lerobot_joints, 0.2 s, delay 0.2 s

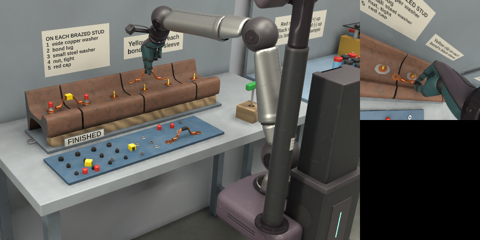R joints -9 19 5 73 -24 58 39, 626 82 996, -1 0 -100, 95 -31 -1, 0, tips 15 37 125, 16 57 126, 6 44 66, -9 41 60, -21 40 54. Torso joints 471. Base. Camera -711 1003 1539, 71 -57 -41, -61 -79 4
{"j1.pos": -9.3, "j2.pos": 19.3, "j3.pos": 4.9, "j4.pos": 72.8, "j5.pos": -23.9, "j6.pos": 57.9, "j7.pos": 39.0, "grip.pos": 0, "thumb_x.pos": 14.9, "thumb_y.pos": 36.6, "thumb_z.pos": 125.3, "index_x.pos": 15.8, "index_y.pos": 57.1, "index_z.pos": 126.3, "middle_x.pos": 6.4, "middle_y.pos": 43.9, "middle_z.pos": 66.4, "ring_x.pos": -9.5, "ring_y.pos": 41.0, "ring_z.pos": 59.7, "little_x.pos": -21.1, "little_y.pos": 40.5, "little_z.pos": 54.0, "t1.pos": 471.3, "forward.pos": 0.0, "left.pos": 0.0, "turn_left.pos": 0.0}

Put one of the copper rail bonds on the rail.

{"j1.pos": -5.2, "j2.pos": 28.5, "j3.pos": 11.4, "j4.pos": 63.5, "j5.pos": -17.9, "j6.pos": 53.1, "j7.pos": 21.2, "grip.pos": 1, "thumb_x.pos": 16.0, "thumb_y.pos": 45.4, "thumb_z.pos": 122.9, "index_x.pos": 17.1, "index_y.pos": 48.6, "index_z.pos": 123.8, "middle_x.pos": 6.4, "middle_y.pos": 43.8, "middle_z.pos": 66.2, "ring_x.pos": -9.6, "ring_y.pos": 41.2, "ring_z.pos": 59.6, "little_x.pos": -20.7, "little_y.pos": 40.4, "little_z.pos": 53.9, "t1.pos": 471.3, "forward.pos": -0.2, "left.pos": 0.0, "turn_left.pos": 0.0}
